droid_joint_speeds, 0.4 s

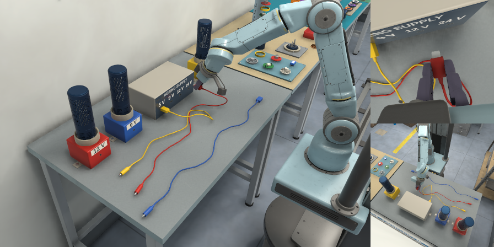R joints -18 18 7 108 -36 36 34, 560 173 96, 46 -1 -89, 0 -100 1, 18. Torso joints 320. Camera -22 1079 773, 45 -64 -63, -81 -59 3

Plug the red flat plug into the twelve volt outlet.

[-0.04, 0.06, -0.01, -0.04, -0.02, -0.02, 0.04, 1.00, 0.000]
